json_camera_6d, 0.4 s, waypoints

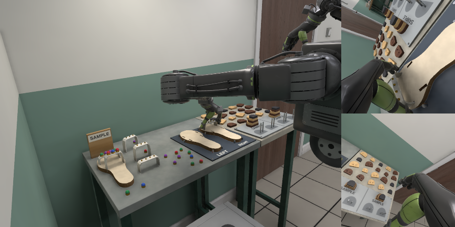R 573 -278 979, 7 95 30, -44 -24 86, 96, tips 15 -12 123, 21 106 124, 4 106 125, -13 107 122, -28 104 102. L 199 52 1069, -17 80 58, -82 21 -53, 96, tips 15 9 124, 24 -103 125, 6 -102 125, -10 -41 59, -22 -40 54. Camera 424, -7 -95 -30
{"right": {"position": [0.573, -0.278, 0.979], "rotation": [-0.895, 0.194, -0.401, -0.440, -0.244, 0.864], "gripper": 0.096, "thumb": [0.015, -0.012, 0.123], "index": [0.021, 0.106, 0.124], "middle": [0.004, 0.106, 0.125], "ring": [-0.013, 0.107, 0.122], "little": [-0.028, 0.104, 0.102]}, "left": {"position": [0.199, 0.052, 1.069], "rotation": [0.542, 0.568, -0.619, -0.824, 0.213, -0.526], "gripper": 0.096, "thumb": [0.015, 0.009, 0.124], "index": [0.024, -0.103, 0.125], "middle": [0.006, -0.102, 0.125], "ring": [-0.010, -0.041, 0.059], "little": [-0.022, -0.040, 0.054]}}

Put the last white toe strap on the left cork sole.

{"right": {"position": [0.573, -0.278, 0.979], "rotation": [-0.895, 0.194, -0.401, -0.440, -0.244, 0.864], "gripper": 0.096, "thumb": [0.015, -0.012, 0.123], "index": [0.021, 0.106, 0.124], "middle": [0.004, 0.106, 0.125], "ring": [-0.013, 0.107, 0.122], "little": [-0.028, 0.104, 0.102]}, "left": {"position": [0.197, 0.041, 1.065], "rotation": [0.542, 0.568, -0.619, -0.824, 0.213, -0.526], "gripper": 0.096, "thumb": [0.015, 0.010, 0.124], "index": [0.024, -0.104, 0.125], "middle": [0.006, -0.103, 0.125], "ring": [-0.010, -0.040, 0.064], "little": [-0.022, -0.039, 0.059]}}
